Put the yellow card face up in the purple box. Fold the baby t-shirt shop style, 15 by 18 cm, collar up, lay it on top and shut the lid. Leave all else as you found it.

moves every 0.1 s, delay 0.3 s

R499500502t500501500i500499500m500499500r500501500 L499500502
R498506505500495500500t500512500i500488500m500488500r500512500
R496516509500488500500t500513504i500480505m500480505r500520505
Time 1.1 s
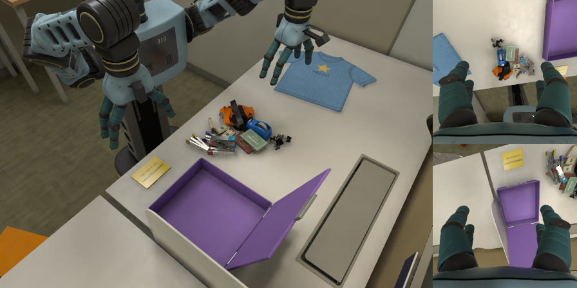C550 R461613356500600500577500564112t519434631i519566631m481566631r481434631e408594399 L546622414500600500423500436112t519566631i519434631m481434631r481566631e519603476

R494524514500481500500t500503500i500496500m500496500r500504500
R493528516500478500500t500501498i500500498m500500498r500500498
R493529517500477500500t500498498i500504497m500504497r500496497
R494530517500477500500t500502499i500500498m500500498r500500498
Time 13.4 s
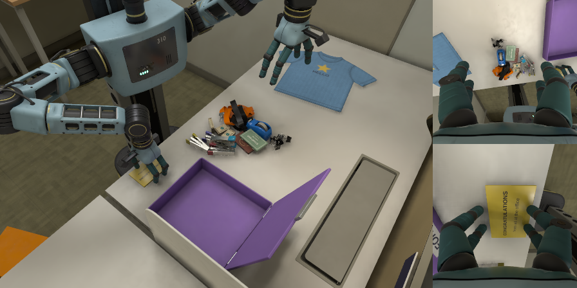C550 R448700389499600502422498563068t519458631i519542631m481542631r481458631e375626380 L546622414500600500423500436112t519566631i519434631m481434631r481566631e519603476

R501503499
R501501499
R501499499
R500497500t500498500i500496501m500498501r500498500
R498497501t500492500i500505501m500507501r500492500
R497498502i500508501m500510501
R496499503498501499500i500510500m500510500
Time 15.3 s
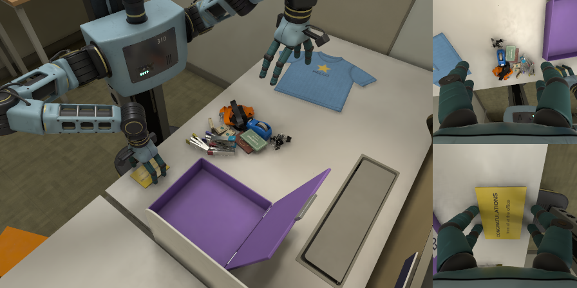C550 R446701390501600499424502564084t519450631i519550631m481550631r481450631e372628381 L546622414500600500423500436112t519566631i519434631m481434631r481566631e519603476

Ri500499500
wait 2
R500503501t500501500i500498500m500498500r500502500
R500502501t500505501i500492501m500492501r500507501
Rt500508501i500488501m500487501r500512501
Ri500488501
Rt500506500r500510500
hold
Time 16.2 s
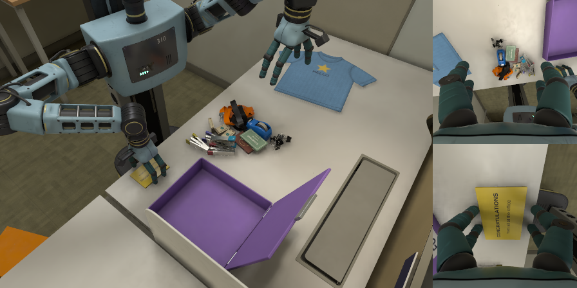C550 R446701390501600499424502564082t519451631i519549631m481549631r481451631e372628381 L546622414500600500423500436112t519566631i519434631m481434631r481566631e519603476

hold
hold
hold
hold
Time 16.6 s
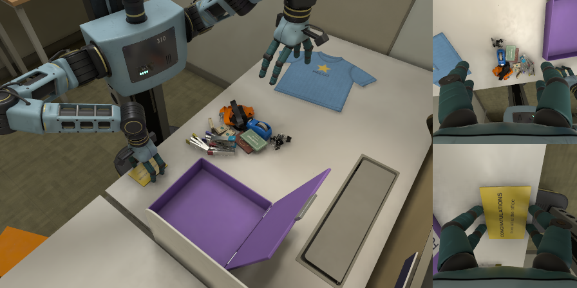C550 R446701390501600499423502564073t519457631i519546631m481547631r481458631e372628381 L545622414500600500423500436112t519566631i519434631m481434631r481566631e519603476

hold
R501502500
hold
R501501500
R501499500
R501498500
R501496500
R501493500
R501491500
R500490501t500506499i500492499m500491499r500506499
R500489501t500498499i500504499m500505499r500495499
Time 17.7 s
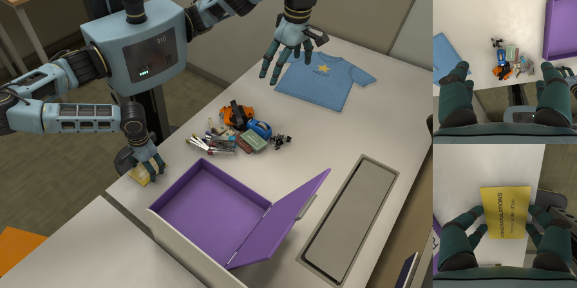C550 R446700390501600499423502564069t519458631i519543632m481544632r481460631e372628381 L546622414500600500423500436112t519566631i519434631m481434631r481566631e519603476

Rt500497500r500494500
Rm500507500
hold
R500499501
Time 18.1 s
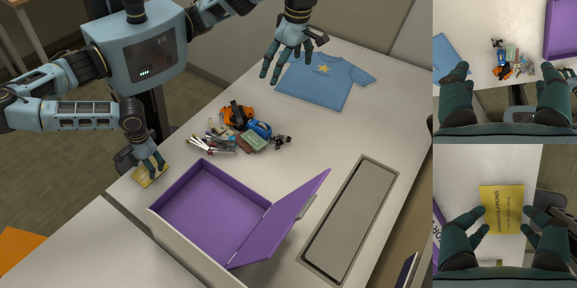C550 R446697390502600499424502564063t519460631i519539631m481538631r481462631e371627381 L546622414500600500423500436112t519566631i519434631m481434631r481566631e519603476

R500500501
Le502498502
Le505495505
Re502494499 Le508490508
Re503492498 L500501502e510487510
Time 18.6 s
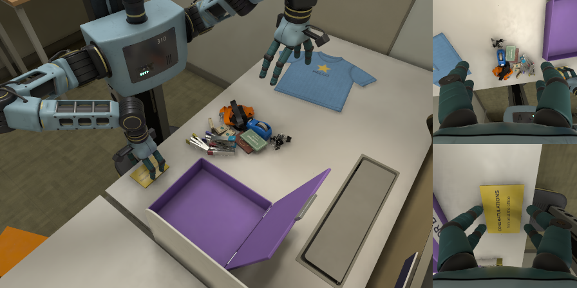C550 R446696390501600499424502564070t519457631i519543631m481543631r481457631e371627382 L546622414500600500423500436112t519566631i519434631m481434631r481566631e519603476

R500500501e504490498 Le511484512
Re504487497 Le512482512
Re505485497 Le512481512
Re506484497 Le513480511
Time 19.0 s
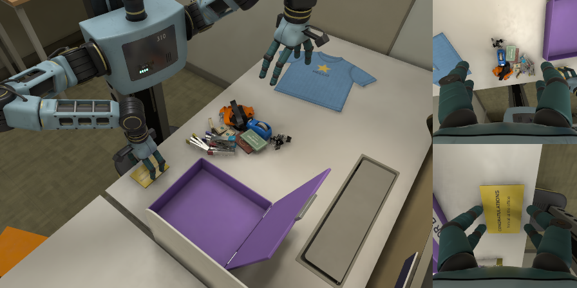C550 R446696390501600499424502564070t519457631i519543631m481543631r481457631e371625381 L546622414500600500423500436112t519566631i519434631m481434631r481566631e521600478

Re507482496 Le513479511
Re507481496 Le512478510
Re508481496 Le511478509
Re508481496 Le510478508
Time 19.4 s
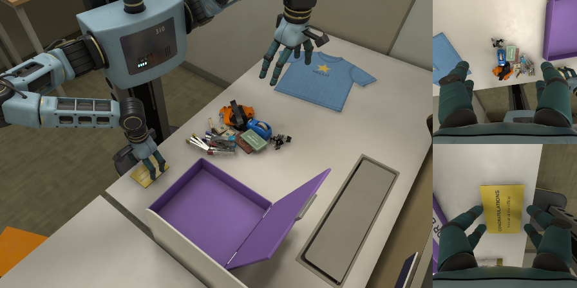C550 R446696390501600499424502564070t519457631i519543631m481543631r481457631e373620380 L546622414500600500423500436112t519566631i519434631m481434631r481566631e525593483

Re509481496 Le510479506
Re509481496 Le509479505
Re509482496 Le509480504
Re510482496 Le508480504
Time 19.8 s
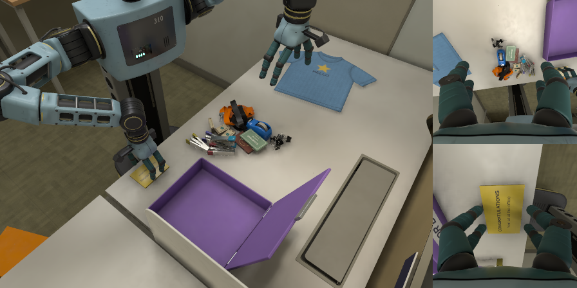C550 R446696390501600499424502564070t519457631i519543631m481543631r481457631e375614379 L546622414500600500423500436112t519566631i519434631m481434631r481566631e529585487

Re510483496 Le507481503
Re509484497 L499499502e506483502
R499499501e508487497 Le505485501
Re507489498 Le504488500
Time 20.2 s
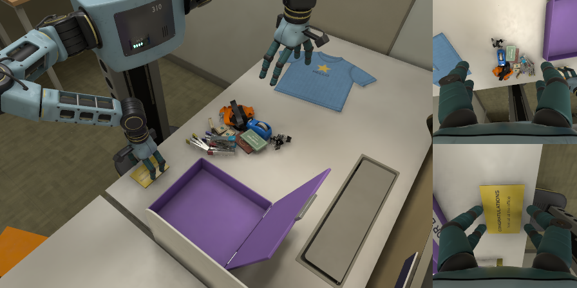C550 R446696390501600499424502564070t519457631i519543631m481543631r481457631e378607378 L546622414500600500423500436112t519566631i519434631m481434631r481566631e532578489

Re506491498 Le503490500
Re505493499 Le503492499
R500498501 L500498501
R500498501
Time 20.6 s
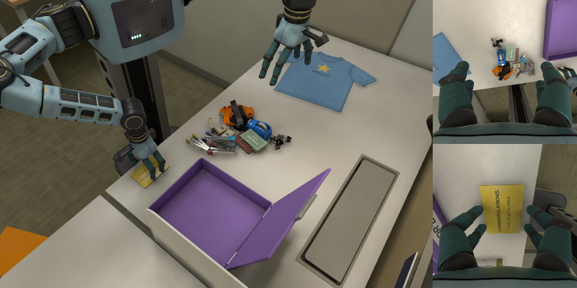C550 R446696390501600499424502564070t519457631i519543631m481543631r481457631e381603377 L546622414500600500423500436112t519566631i519434631m481434631r481566631e534572490

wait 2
R501499503t500509500i500490500m500491500r500509500
R503500504t500512500i500488500m500488500r500512500e504504499
R505500506t500511500i500489500m500489500r500511500e506507499
R505500506500499501500t500503499i500495499m500495499r500505499e506509499
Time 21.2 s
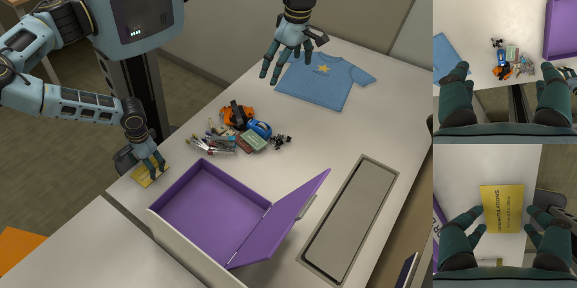C550 R446696390501600499424502564070t519457631i519543631m481543631r481457631e382601376 L546622414500600500423500436112t519566631i519434631m481434631r481566631e535569490

R505500506t500506498i500489498m500490498r500510498e506509499
R505500506501499500500t500502500i500498500m500497500r500503500e504507499
R505500506t500505500i500494500m500493499r500507499e503507499
R505501506t500499501i500503501m500502501r500497501e503508499
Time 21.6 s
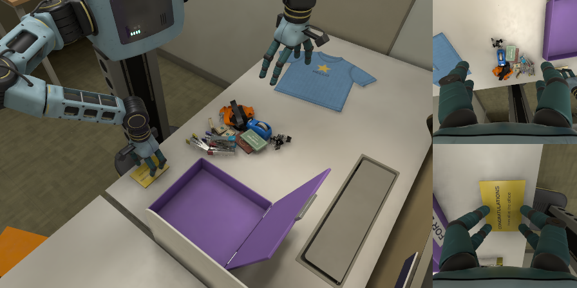C550 R448697391501600499423501564047t519468631i519532631m481532631r481468631e384602376 L546622414500600500423500436112t519566631i519434631m481434631r481566631e535570490

R505501506
R505501505500500501500
R503502504
R502503503
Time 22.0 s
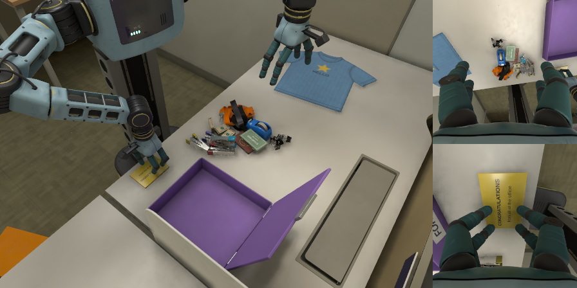C550 R450697393501600500423501564038t519472631i519527630m481527630r481474630e385605376 L546622414500600500423500436112t519566631i519434631m481434631r481566631e535569490

R500505501
R499505501
hold
hold
